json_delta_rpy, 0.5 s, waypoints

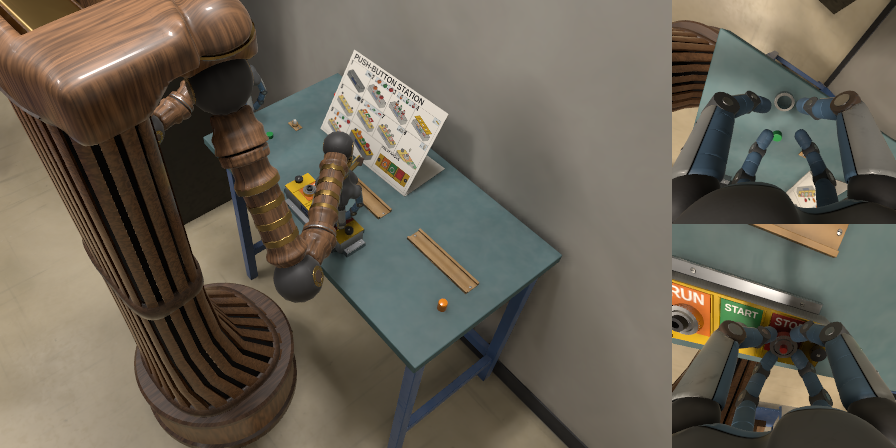R 395 -247 78, 0 0 -100, -55 -83 1, 35, tips 0 -27 179, 26 -1 178, 1 27 179, -29 1 179. L 482 314 88, 0 0 -100, 32 95 0, 56, tips 0 38 178, 38 0 178, 0 -38 179, -38 0 179. Base. Camera -389 -1063 1458, 43 45 -78, 73 -68 1

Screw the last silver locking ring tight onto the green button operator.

{"right": {"position": {"x": 0.1, "y": 0.8, "z": 11.2}, "rotation": {"roll": 0.4, "pitch": -0.1, "yaw": 16.1}, "grip": 0.22, "thumb": {"thumb_x": 0.0, "thumb_y": -5.4, "thumb_z": -0.3}, "index": {"index_x": 6.2, "index_y": 0.0, "index_z": -0.2}, "middle": {"middle_x": -0.2, "middle_y": 6.5, "middle_z": 0.1}, "ring": {"ring_x": -5.9, "ring_y": 0.0, "ring_z": 0.0}}, "left": {"position": {"x": 0.2, "y": -0.4, "z": -0.1}, "index": {"index_x": 0.1, "index_y": 0.0, "index_z": 0.0}, "middle": {"middle_x": 0.0, "middle_y": -0.1, "middle_z": 0.0}, "ring": {"ring_x": -0.1, "ring_y": 0.0, "ring_z": 0.0}}}
